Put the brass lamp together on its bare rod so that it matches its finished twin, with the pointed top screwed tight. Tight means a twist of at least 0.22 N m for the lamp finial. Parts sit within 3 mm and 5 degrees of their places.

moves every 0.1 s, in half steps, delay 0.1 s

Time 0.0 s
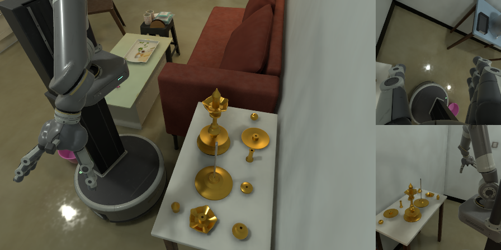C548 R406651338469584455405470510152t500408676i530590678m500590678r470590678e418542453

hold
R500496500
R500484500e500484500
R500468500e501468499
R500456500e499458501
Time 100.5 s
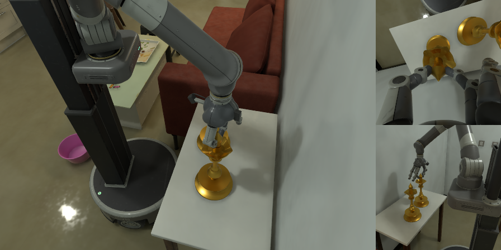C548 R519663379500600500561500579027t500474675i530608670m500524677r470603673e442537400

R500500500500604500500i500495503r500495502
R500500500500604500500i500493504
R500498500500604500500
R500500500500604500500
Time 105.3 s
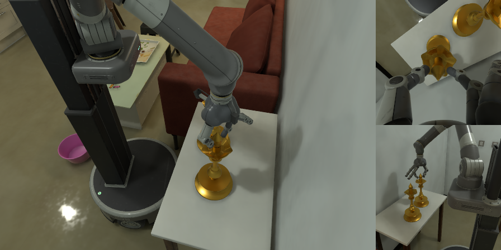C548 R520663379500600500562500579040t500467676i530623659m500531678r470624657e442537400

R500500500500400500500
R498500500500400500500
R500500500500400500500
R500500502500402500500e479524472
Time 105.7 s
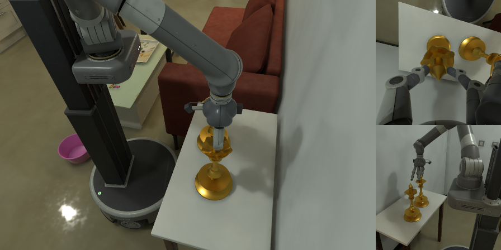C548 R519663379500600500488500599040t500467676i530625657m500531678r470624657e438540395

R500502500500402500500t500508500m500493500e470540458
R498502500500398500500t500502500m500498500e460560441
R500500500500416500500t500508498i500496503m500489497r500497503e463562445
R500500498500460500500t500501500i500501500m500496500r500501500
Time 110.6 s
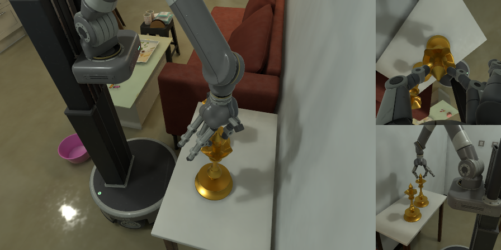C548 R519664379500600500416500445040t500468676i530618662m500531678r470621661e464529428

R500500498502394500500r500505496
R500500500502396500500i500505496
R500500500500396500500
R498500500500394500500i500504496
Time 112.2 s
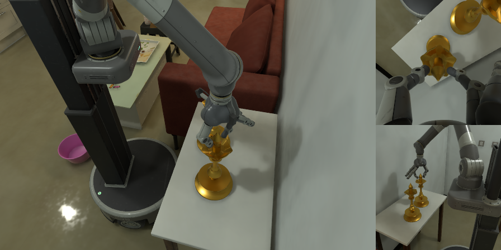C548 R519664379500600500574500567040t500467676i530625657m500531678r470625657e445534404

R500500500500398502500e482518473
R500500500500400500500
R500500500500402500500
R500500500500402500500t500503500m500498500
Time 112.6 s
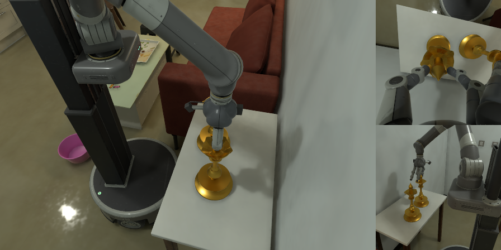C548 R519664379500600500503500600040t500467676i530625657m500531678r470625657e441537399

R500502502500400500500t500511500m500489500e479522470
R498502500500402500500t500504499i500498501m500494499r500498501e464542449
R498500498500436500500t500503500i500499500m500497500r500499500e470538458
R500500498500478500500t500504499i500499501m500494498r500499501
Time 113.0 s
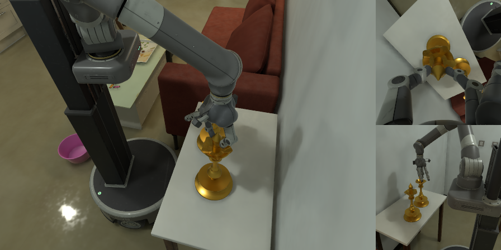C548 R519664379500600500428500570031t500472676i530623658m500526678r470623658e434545390

Rt500513496i500497503m500481494r500496503
Rt500520493i500494505m500470488r500494505
R500498502500504500500t500520492i500492506m500469487r500492506
R502498502500534500500t500520493i500492506m500469487r500492506
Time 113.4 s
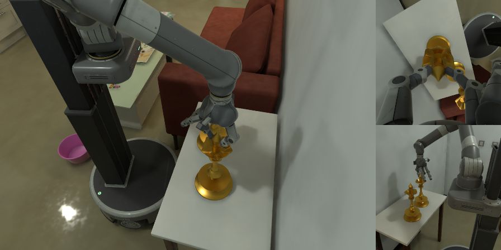C548 R519664379500600500425500567028t500474675i530621660m500525677r470620660e434545389

R502498502500572500500i500492506r500492506
R502498502500592500500i500492505r500492505e509488512
R502498502500600500500i500492505r500492505
R502498500500602500500i500492505r500492505
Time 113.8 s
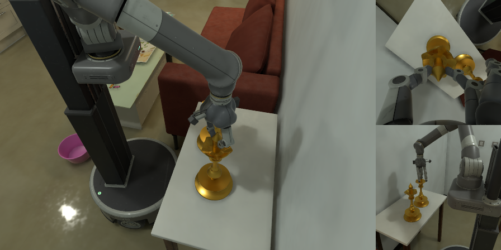C548 R519664379500600500463500593027t500474675i530611667m500524677r470611667e436543391

R502498500498600500500i500492505r500492504e512484518
R502498500498600500500i500492505r500492504
R502498500500600498500i500491504r500493504
R502498500500600498500
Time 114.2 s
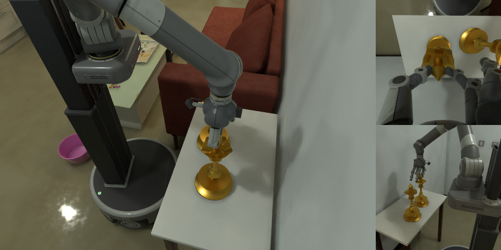C548 R519664379499600500549500587027t500474675i530601674m500524677r470600673e440539397

R502498500500600500500i500495502r500495503e515488519
R502500498500600500500
R502500498500600500500
R502498498500600500500
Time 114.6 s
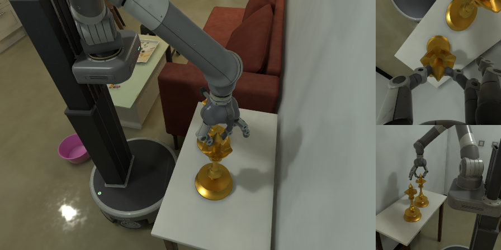C548 R519664380500600500593500537027t500474675i530595676m500524677r470596676e442536400

R502498498500600500500e515488521
R502500498498600500500
R500500498498600500500
R500498498500600500500
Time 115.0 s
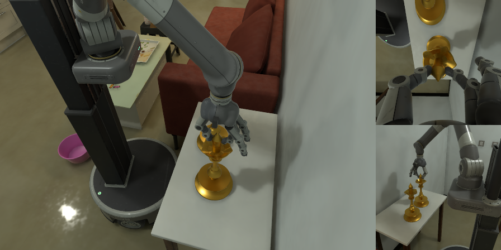C548 R519664380500600500592500460027t500474675i530594676m500524677r470595676e447534406

R500500498500600500500e515492519
R500500498500600500500
R500498498500598500500
R500500498498598500500
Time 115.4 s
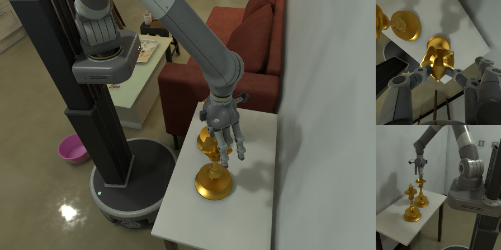C548 R519664379500600501537501407027t500474675i530594676m500524677r470595676e451532411

R498500500498600500500e517492523
R498500500500600500500
R498500500500598500500
R498498500500568500500
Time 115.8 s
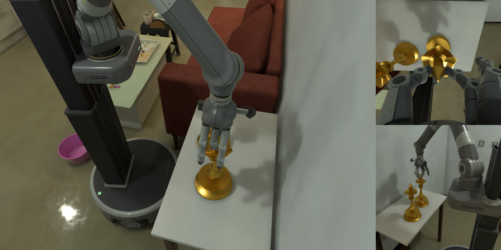C548 R519664379500600500461500408027t500474675i530594676m500524677r470595676e455530416

R500498500500528500500
hold
hold
R498500500500542500500
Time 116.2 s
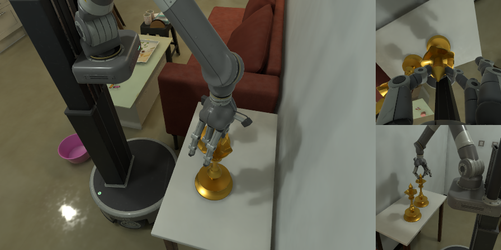C548 R519664379500600500434500425027t500474676i530594676m500524677r470595676e457529419

R498500500500588500500e515498521
R500500502500602500500
R500498502500596500500
R500498502500558502500
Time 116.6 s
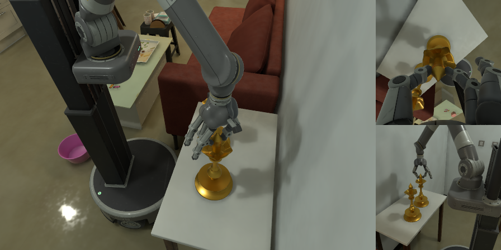C548 R519664379501600500403501478027t500474675i530594676m500524677r470595676e461529424

R500498502498518502500
R500498502500502500500
hold
hold
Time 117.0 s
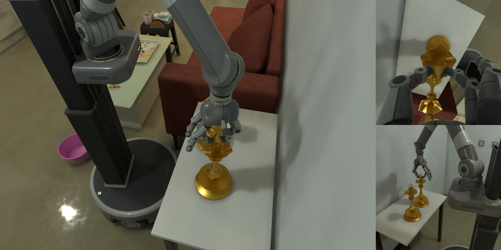C548 R519664379500600500400500495027t500474675i530594676m500524677r470595676e461529425

R500500502500528500500e502498502
R500500502500552500500
R500500502500538500500
hold
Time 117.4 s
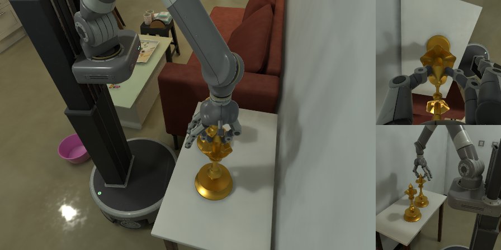C548 R519664379500600500401500515027t500474675i530594676m500524677r470595676e462529425

hold
Rt500515494m500477491
Rt500505499m500492498
Rt500499500m500501500
Rt500498500m500502500
Rt500497500m500503500
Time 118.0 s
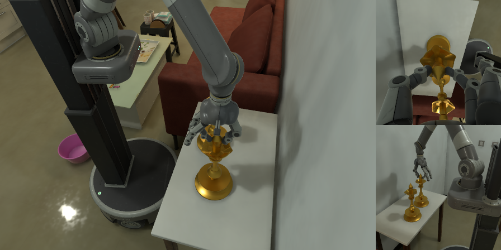C548 R519664379500600500402500520030t500472676i530594676m500526678r470595676e463529426

Rt500496500m500503500
Rt500496500m500503500
Ri500510495r500510495
Ri500517491r500519490
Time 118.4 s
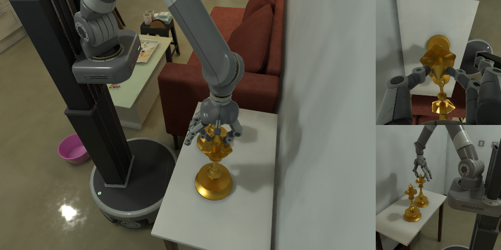C548 R519664380500600500402500520038t500469676i530594676m500529678r470595676e463529426

Rt500499500i500517491m500501500r500523486
R500498498500494500500i500516489
R500498498500460500500i500514490r500509493
R500500500500422500500i500511491r500507494
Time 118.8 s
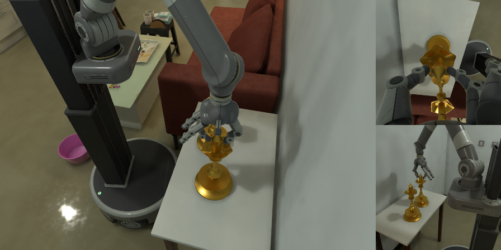C548 R519664379500600500401500514040t500467676i530615665m500530678r470618663e463529426

R498500500500406500500i500507494r500506495e478502476
R500500500500404500500i500502498
R500500500500404500500i500505496
R500500500500404500500i500505496
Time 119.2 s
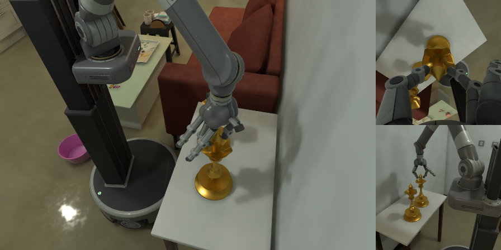C548 R519664379500600500417500445040t500467676i530620661m500531678r470625657e459529421

R500500500500404500500e477504472
R500500500502404500500
R498500498502406500500
R500500500500406500500
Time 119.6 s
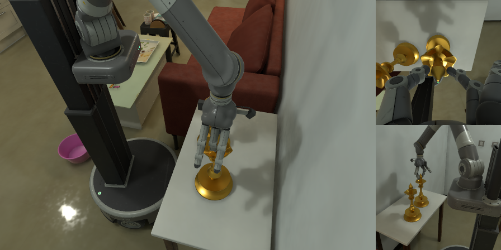C548 R519664379500600500477500403040t500467676i530624658m500531678r470625657e454530416

R500500502500404500500
R500500500500404500500e479508472
R500500498500404500500
R500500500502404500500
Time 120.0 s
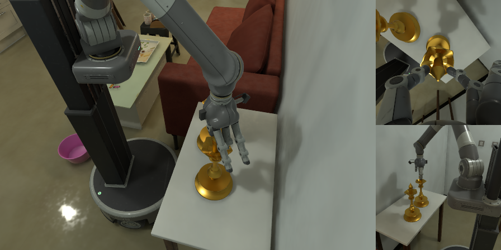C548 R519664379500600500550500413040t500467676i530623658m500531678r470625657e450531411

R502500502502404500500
R500500500500406500500t500504500m500496500
R500500500500406500500t500507500m500493500e482514475
R500500500500412500500t500505499i500500499m500492498r500499501
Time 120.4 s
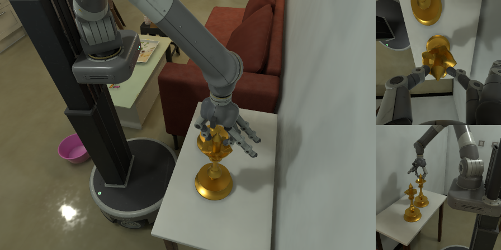C548 R520664379500600500598500480034t500470676i530623658m500528678r470625657e445534404

R500500500500446500500t500501500i500501499m500498500r500500499
Rt500502499m500497499
R500500500500498500500t500510497i500501499m500485496r500498502
R500500500t500518494i500497502m500474490r500497503
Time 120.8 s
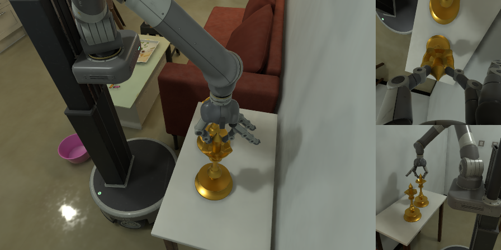C548 R520664379500600500600500504031t500471676i530621660m500525678r470621660e444535402

Rt500521492i500493506m500470487r500494505
R500498500500508500500i500493506r500492506
R500498500500544500500t500521493i500495504r500492506
R500498500500582500500i500495503r500494505
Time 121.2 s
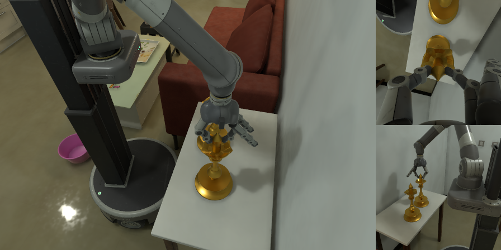C548 R519664379500600500599500489027t500473675i530612668m500523677r470613667e445535404

R500498500500596500500i500497502r500494504e517490519
R500498500500590500500
R500498500500556500500i500495503m500470487r500498501
Ri500496502
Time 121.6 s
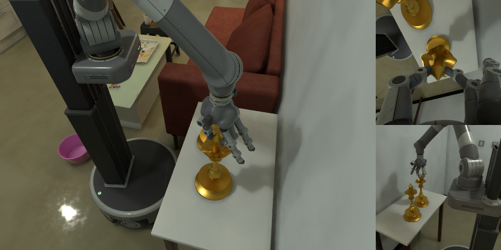C548 R519664379500600500575500434027t500473675i530608670m500523677r470604673e448532408

R500498500500502500500
Ri500497502
R500500500500504500500i500495503
R500500500500526500500
R500498500500550500500i500498501
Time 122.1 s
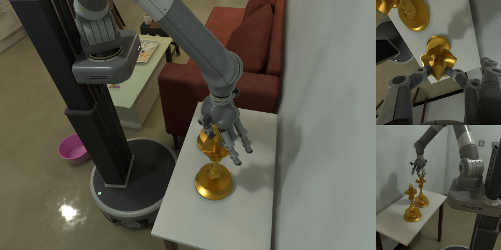C548 R519664379500600500572500430027t500473675i530602674m500523677r470603673e449532408

R500498500500560500500
R500500500500558500500e509498512
R502498500500536500500
hold
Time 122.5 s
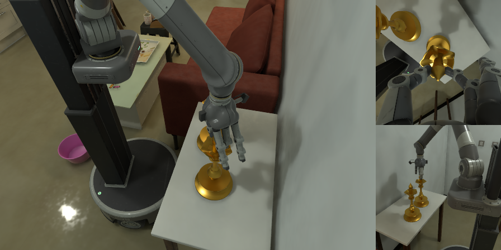C548 R519664379500600500540500408027t500473675i530601674m500523677r470603673e450531411

hold
R500500500500532500500
R500500500500558500500
R502500502500542500500
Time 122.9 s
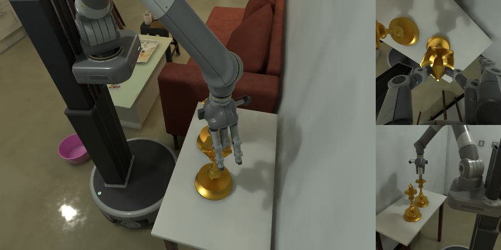C548 R519664379500600500520500402027t500473675i530601674m500523677r470603673e452531413

hold
R502498500
hold
R502500500500504500500
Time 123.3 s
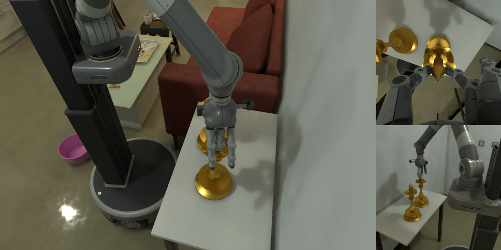C548 R519664379500600500508500400027t500473675i530601674m500523677r470603673e452531413

R502500500500514500500
R502498500500524500500
R502498500500518500500
hold
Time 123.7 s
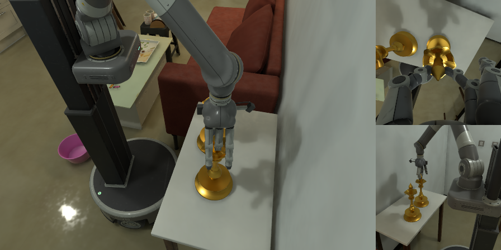C548 R519664379500600500497500400027t500473675i530601674m500523677r470603673e453530414

hold
R502500500498516500500
R502500500498526500500e502498502
R502498500500518500500
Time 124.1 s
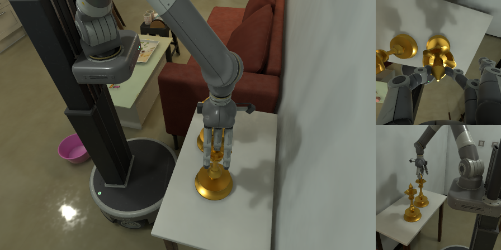C548 R519664379500600500489500401027t500473675i530601674m500523677r470603673e453530415

hold
hold
Rt500510497i500499500m500484495r500503498
Rt500499500i500501500m500499500r500501500
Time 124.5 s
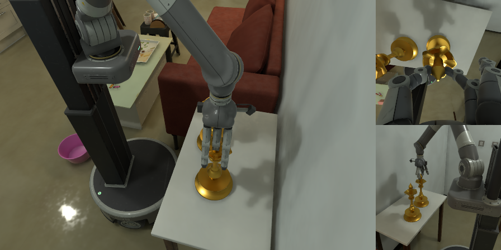C548 R519664379500600500484500401027t500473675i530601674m500524677r470603673e453530414

Rt500498500i500501500m500501500
R500500500t500498500m500502500
Rt500497500i500499500m500503500r500501500
R498500500500502500500t500493500i500506496m500508500r500506496
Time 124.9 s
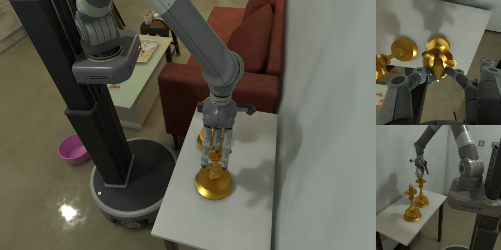C548 R519664379500600500484500401032t500470676i530602674m500526678r470603673e453530414

Rt500491500i500514490m500509500r500512491
R500500500t500494500i500517488r500508494
Ri500513490r500515488
Ri500511492r500512491
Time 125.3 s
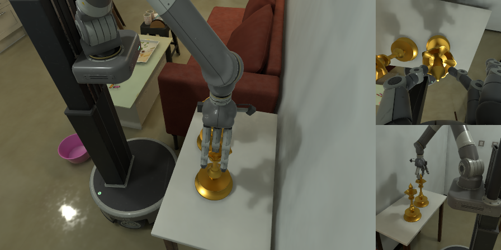C548 R519664379500600500483500401048t500463676i530615665m500535678r470608670e453530414

R500492500t500492500i500507494m500508500
R498478502t500489500m500510500
R495458505i500502498m500509500r500505496
R490442509r500505496
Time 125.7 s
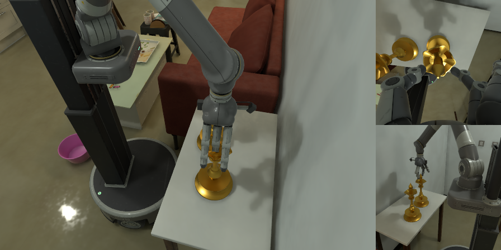C548 R519661379500600500483500401063t500456676i530623658m500542678r470617664e452529415

R481434515r500505496
R467432528t500499500r500505495
R455442539r500504496
R450460540r500504496
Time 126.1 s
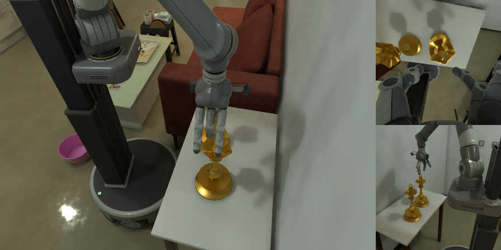C548 R514646384501600499483500401069t500452676i530624657m500545678r470621660e445521424

R455478537i500501500r500503497
R465490528
R477498517
Rr500503497
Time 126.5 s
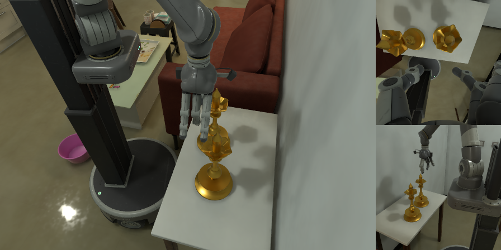C548 R504642392501600499483500401069t500452676i530625657m500545678r470619662e436514435

Rr500503497
Rr500503497
Rr500506494
hold
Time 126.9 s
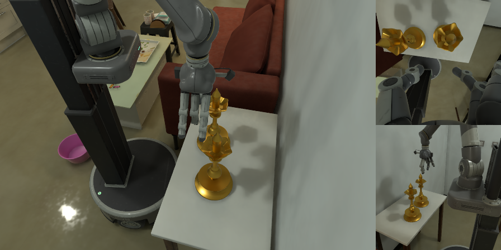C548 R504642392500600500483500401069t500452676i530625657m500545678r470617663e436514435

hold
hold
hold
hold
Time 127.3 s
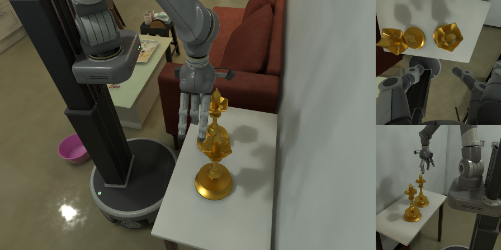C548 R504642392500600500483500401069t500452676i530625657m500545678r470619662e437514435

hold
hold
hold
hold
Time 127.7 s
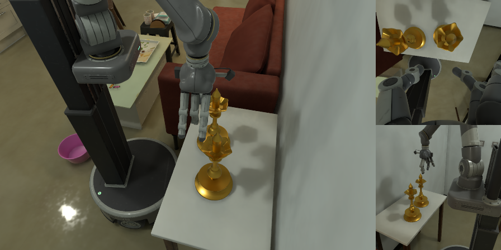C548 R504642392500600500483500401069t500452676i530625657m500545678r470619662e437514435

done
